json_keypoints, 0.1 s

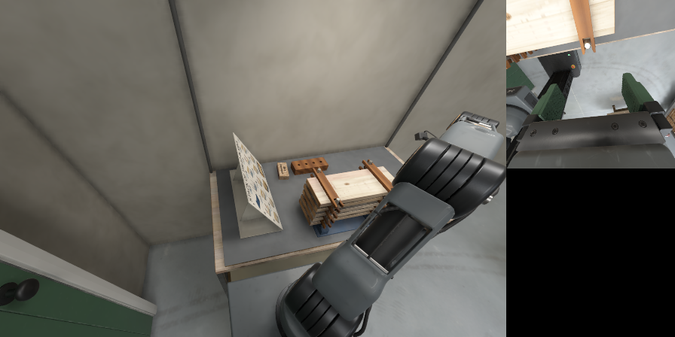R 306 -469 357, 0 0 -100, 0 -100 0, 94. Base. Head -12 46. Camera 19 150 817, 68 -14 -72, -20 -98 0
{"arm": {"points": [306.2, -469.4, 476.7, 305.8, -412.3, 356.8, 305.8, -526.0, 356.6]}, "base": [0.0, 0.0, 0.000], "head": [-0.203, 0.798]}

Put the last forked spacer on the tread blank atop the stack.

{"done": true}
